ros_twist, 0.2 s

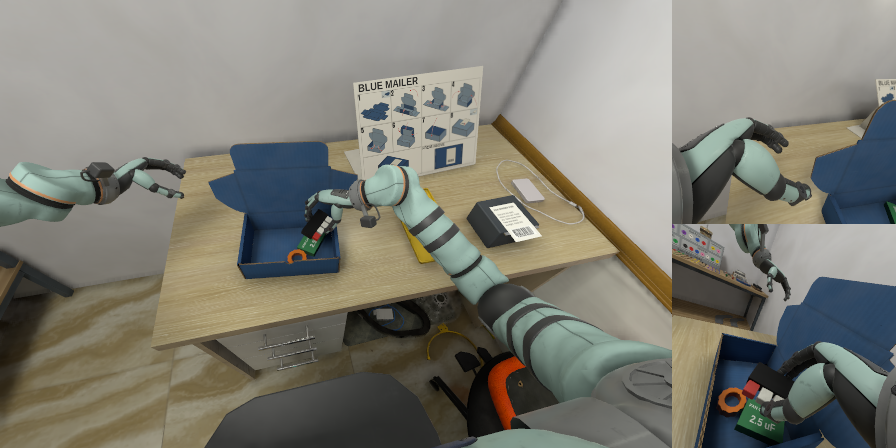R 501 -63 123, -10 42 -90, 69 69 24, 37, tips 13 13 104, 17 61 105, 3 63 105. L 594 215 211, 6 -74 -67, -100 -9 1, 55, tips 13 -6 105, 18 -73 105, 4 -73 105. Base. Head -12 47. Camera 126 -16 620, 58 -14 -80, -21 -98 2

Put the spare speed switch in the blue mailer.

right_twist: {linear: {x: 0.036, y: 0.261, z: -0.044}, angular: {x: -0.38, y: 0.30, z: -0.09}}
right_gripper: {position: 0.022}
right_thumb: {thumb_x: 0.000, thumb_y: 0.000, thumb_z: 0.000}
right_index: {index_x: 0.000, index_y: 0.000, index_z: 0.000}
right_middle: {middle_x: 0.000, middle_y: 0.000, middle_z: 0.000}
left_twist: {linear: {x: 0.000, y: 0.000, z: 0.000}, angular: {x: 0.00, y: 0.00, z: 0.00}}
left_gripper: {position: 0.055}
left_thumb: {thumb_x: 0.000, thumb_y: 0.000, thumb_z: 0.000}
left_index: {index_x: 0.000, index_y: 0.000, index_z: 0.000}
left_middle: {middle_x: 0.000, middle_y: 0.000, middle_z: 0.000}
cmd_vel: {linear: {x: 0.000, y: 0.000}, angular: {z: 0.00}}
head: {pan: 0.00, tilt: 0.00}
